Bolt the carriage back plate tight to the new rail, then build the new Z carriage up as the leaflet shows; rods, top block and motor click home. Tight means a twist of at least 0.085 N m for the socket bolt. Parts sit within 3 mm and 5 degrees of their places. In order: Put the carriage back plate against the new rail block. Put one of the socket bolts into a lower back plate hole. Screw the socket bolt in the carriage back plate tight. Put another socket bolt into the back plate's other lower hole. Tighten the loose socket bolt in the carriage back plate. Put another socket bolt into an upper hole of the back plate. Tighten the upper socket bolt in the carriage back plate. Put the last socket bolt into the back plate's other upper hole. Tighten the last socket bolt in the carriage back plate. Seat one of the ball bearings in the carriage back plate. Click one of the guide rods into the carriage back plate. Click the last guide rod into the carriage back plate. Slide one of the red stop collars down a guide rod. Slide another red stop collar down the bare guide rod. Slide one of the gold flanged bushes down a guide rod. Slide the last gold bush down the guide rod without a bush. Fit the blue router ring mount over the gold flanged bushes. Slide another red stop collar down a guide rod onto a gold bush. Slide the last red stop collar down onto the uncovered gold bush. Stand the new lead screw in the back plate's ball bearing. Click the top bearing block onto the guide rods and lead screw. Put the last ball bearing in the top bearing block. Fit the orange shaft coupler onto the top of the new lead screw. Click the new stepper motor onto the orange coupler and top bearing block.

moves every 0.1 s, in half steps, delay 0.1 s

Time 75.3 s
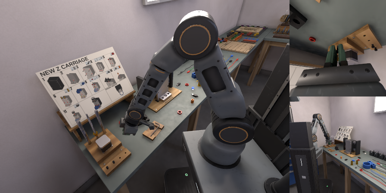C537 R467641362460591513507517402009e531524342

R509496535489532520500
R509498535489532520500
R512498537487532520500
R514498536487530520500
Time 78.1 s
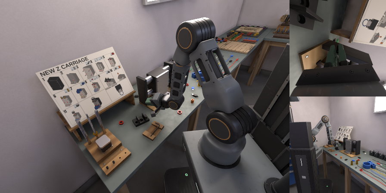C537 R496636416424538553455411499009e542535376

R531504532482518531500
R531504528484516529500
R519502517491510518500
hold
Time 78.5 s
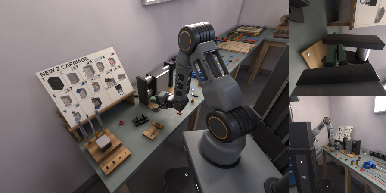C537 R503637422424528559475404514009e545539383

R500500502
hold
R502500502498502502500
R516502510492508513500
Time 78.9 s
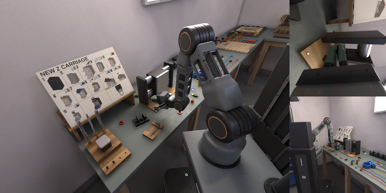C537 R503637422424528559476404515009e545539383

R530504522488512524500
R537504529484514531500
R537506529485514533500
R537506529485514533500
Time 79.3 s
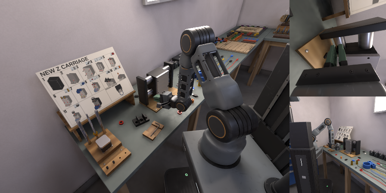C537 R509638427425520563496403525009e549544389

R537508529487514534500
R536508527487512534500
R532508525489510534500
R522502525492506529500
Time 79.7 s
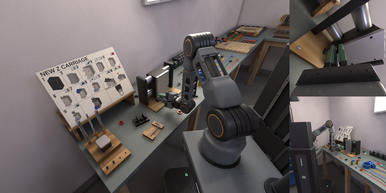C537 R517640433428508569522409534009e554552396

R509500521495504523500
R502498512
hold
hold
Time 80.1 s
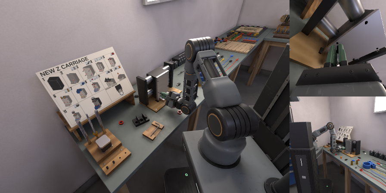C537 R519640436429500571535413536009e555555398

hold
R498500500
R494500501
R490500503
R488500504498500500500
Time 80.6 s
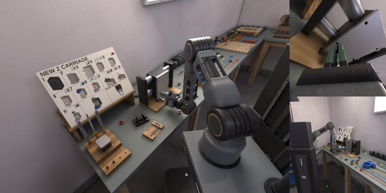C537 R518640436429500571535413536009e554555397

R489498506
R491498507
R493500507
R493500507
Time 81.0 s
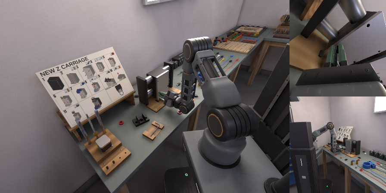C537 R516639437429501571535414536009e552554397

R491500507
R491500509
R491500509
R491500507
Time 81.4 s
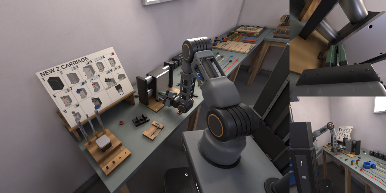C537 R514640439429501571535414536009e551555397

R491500507
R495500505
hold
hold
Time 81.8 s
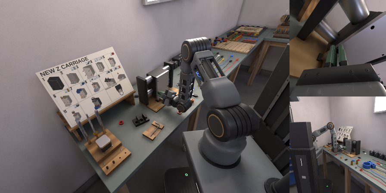C537 R513640440429501571535414536009e550555397

R494500503490500512500
R494500503477500524500
R494500503460500541500
R494500503446498555500
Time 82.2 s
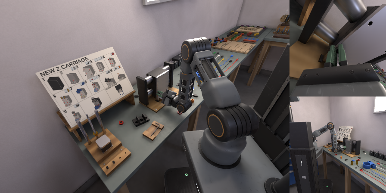C537 R513640440429501571548427549009e550555397

R494500503437498562500
R494500503438500558510
R496500501458500541506
R498500500
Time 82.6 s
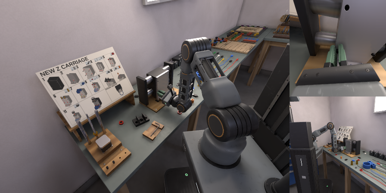C537 R513640440429501571568474568009e550555397

R498500498523498478500
R498500498558498443500
R498500500574500428500
R500500500578500425500
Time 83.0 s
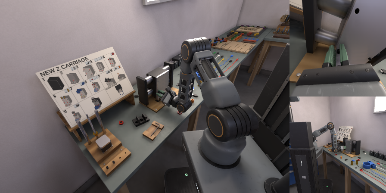C537 R513640440429501570557443559015e550555397

R500500500579500423500
R502500500579500423500
R500500500577500423500
R500500500577500423500
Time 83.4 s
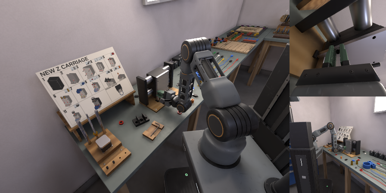C537 R513640440429501570511401512015e550555397

R500500500578500425500
R500500500574500430485
R500500500551500450500
R500500500519500481500
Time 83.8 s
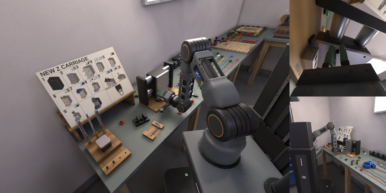C537 R513640440429500570461417461014e550555397

R500498498477500524500
R500498498442500557500
R500498498426500572500
R500498500423500577500
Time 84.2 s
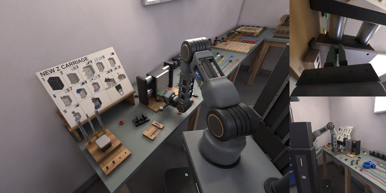C537 R513640440429501571487401489009e550555397

R500498500423500577500
R500500500423500577500
R500500498423500577500
R500500498423500577500
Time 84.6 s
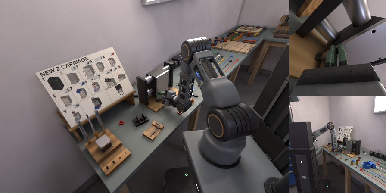C537 R513640440429501570535413536009e550555397

R500500498421500577500
R500500498426500572510
R500502498449500548506
R500502498481500519500
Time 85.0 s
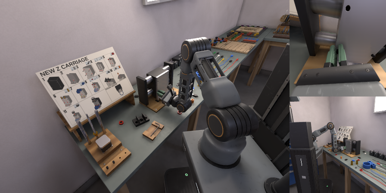C537 R513639441429501571567471568009e550555397

R500502498523500478500
R500500498558500443500
R500500500576500426500
R500500500577500423500
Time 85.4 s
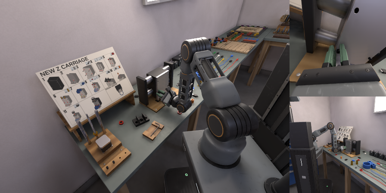C537 R513640440429501570553435554015e550555397

R500500500578500425500
R500498500577500423500
R500500500579500423500
R500500500579500423500
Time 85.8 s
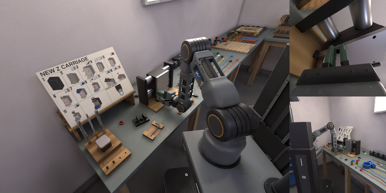C537 R513640440429501571511401512015e550555397

R500500500577500423500
R500500500572500428485
R500500500551500452500
R500500500525500476500
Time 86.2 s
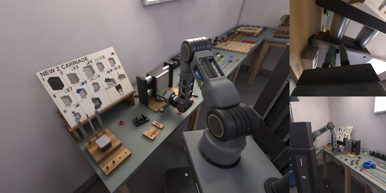C537 R513640440429501571458419459010e550555397

R500498500509498493500
hold
R500498500500500500500
hold
hold
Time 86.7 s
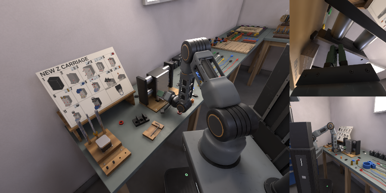C537 R513640440429501570455422456009e551555397

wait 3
R500496500
hold
hold
R498496500468500531500
R498496500437500562500
R500496500424500574500
R500496500423500577500
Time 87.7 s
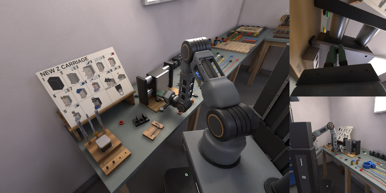C537 R513640440429501570474407476009e551555397

R500496500423502577500
R500498500423502577500
R500498500423500577500
R500498498423500577500
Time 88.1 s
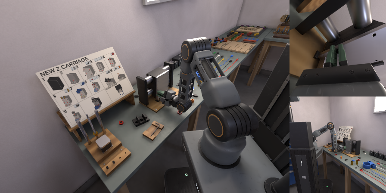C537 R513640440429501571529409530009e550555397

R500498498423500577500
R500500498426500572510
R500500498449500550506
R500500498481500519500
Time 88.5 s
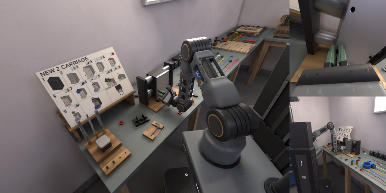C537 R513639440429501570566465567009e551554397

R500500498523500478500
R500502500558500443500
R500502500576500426500
R500500500579500423500
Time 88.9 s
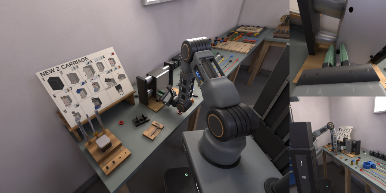C537 R513639440429501570561451562015e551554397

R500500500578500425500
R500500500578500425500
R500500500577500423500
R500500500579500423500
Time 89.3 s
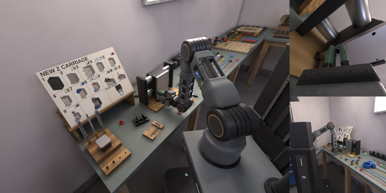C537 R513639440429501570518404519015e550555397

R500500498579500423500
R500500500574500428485
R500498500549500452500
hold
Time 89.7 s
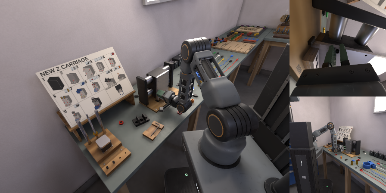C537 R513639440429500570461417461015e550555397

R500500500477500522500
R500500500442500555500
R500500500424500572500
R500500500423500577500
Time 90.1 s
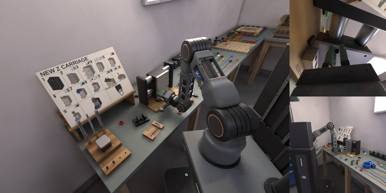C537 R513639440429501570474407475015e550554397

R500500500423500577500
R500498500423500577500
R500498500423500577500
R500498500423500577500
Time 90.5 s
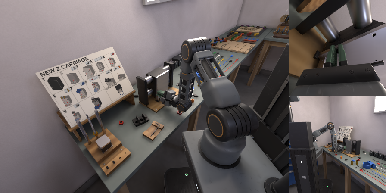C537 R513640440429501570529409530009e551555397

R500498498423500577500
R500500498426500572510
R498500498449500550506
R498500498481500519500
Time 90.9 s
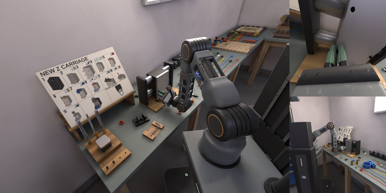C537 R513639440429501570567471568010e550555397

R500500500523500478500
R502500500558500443500
R500500500576500426500
R500500500579500423500
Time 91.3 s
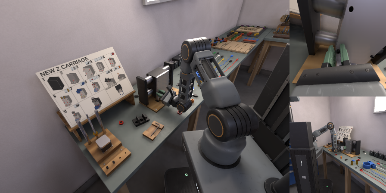C537 R513639440429501570557443559014e550554397

R500500500580500425500
R500500500578500425500
R500500500577500423500
R500500500577500423500
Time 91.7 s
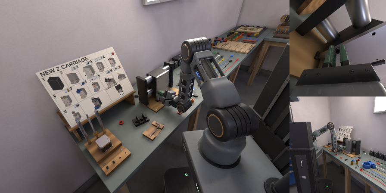C537 R513640440429500570518403519014e550555397

R500500500577500423500
R500500500574500428486
R500498500551500452500
R500500500525500476500
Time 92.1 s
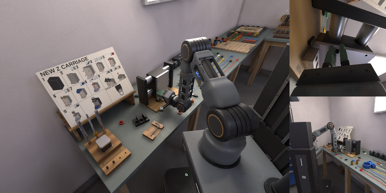C537 R513639440429501570461417461014e550555397

R500500500509500491500
hold
hold
hold
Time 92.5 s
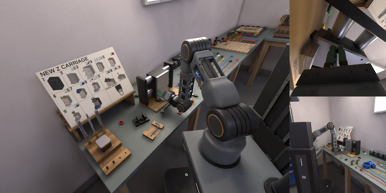C537 R513640440429501571455422456009e550555397

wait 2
R498496498469500533500
R498496498437500564500
R498496498423500577500
R500498498423500577500
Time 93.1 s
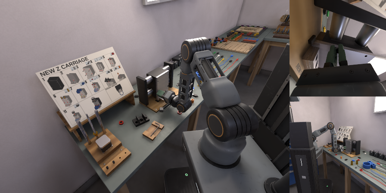C537 R513640440429501571480404482009e550554397

R500498498423500579500
R500498498421500579500
R500498498421500579500
R498498498421500579500
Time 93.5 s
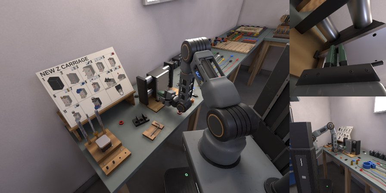C537 R513640440429501571528409530009e550555397

R498498498421500579500
R498498498426500574510
R498498498449500550506
hold
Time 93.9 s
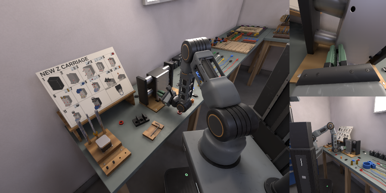C537 R513640441429501571567470568009e550555397

R497498496523500480500
R497498496558498445500
R500500500574500428500
R502500502577500423500
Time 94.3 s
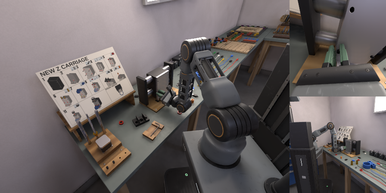C537 R513639440429501570557443559015e550554397

R500500500579500423500
R500500500577500423500
R500500500578500425500
R500500500578500425500
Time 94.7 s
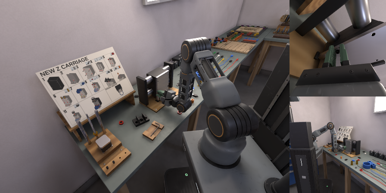C537 R513639440429501570511401512015e550554397

R500500500579500423500
R500500500574500428485
R500500500551500450500
R500500500519500481500
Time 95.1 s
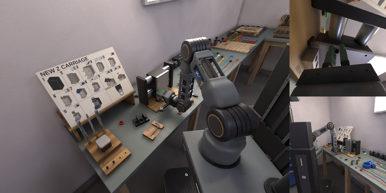C537 R513639440429500570461417461015e550555397

R500500500477500522500
R500496498442500557500
R500496498424500574500
R500496498423500577500
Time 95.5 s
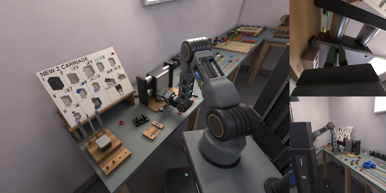C537 R513640440429501571474407475009e550555397

R500498498423500577500
R500498498423500579500
R500498498421500579500
R500498498421500577500
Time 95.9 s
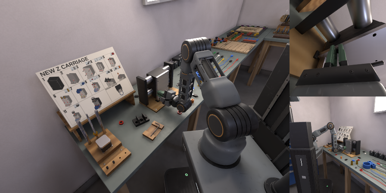C537 R513640440429501570535413536009e551555397

R500498498423500577500
R500498498426500572510
R500498498449500550506
hold
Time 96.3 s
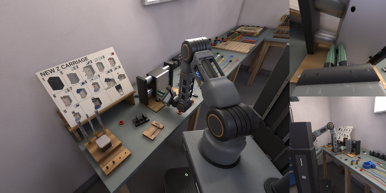C537 R513640441429501570567471568010e551554397

R500500498523500478500
R500502500558500443500
R500500500576500428500
R500500500578500425500
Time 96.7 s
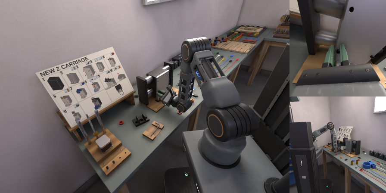C537 R513639440429501570561451562015e550554397

R500500500577500423500
R500500500577500423500
R500500500579500423500
R500500500579500423500
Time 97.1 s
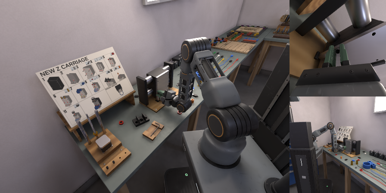C537 R513639440429501570518404519015e550554397

R500500500577500423500
R500500500572500428485
R500500500551500452500
R500498500525500476500
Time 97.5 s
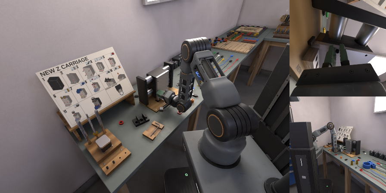C537 R513640440429501571461417461015e550555397

R500500500509500491500
hold
hold
hold
